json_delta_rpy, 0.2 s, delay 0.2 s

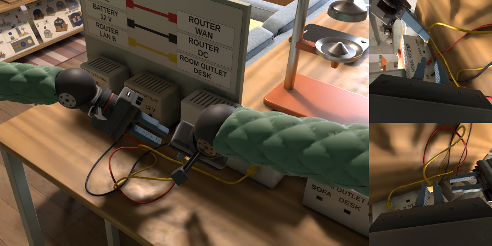R 659 50 102, 28 55 -79, -40 81 42, 14. L 671 136 110, 42 -75 -50, -25 44 -86, 24. Base. Camera 89 -380 721, 64 49 -60, 62 -79 1

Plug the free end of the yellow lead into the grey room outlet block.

{"right": {"position": {"x": 5.5, "y": -56.0, "z": -2.2}, "rotation": {"roll": -4.3, "pitch": -1.4, "yaw": -4.7}, "grip": 0.00}, "left": {"position": {"x": -4.5, "y": 12.8, "z": 12.6}}}
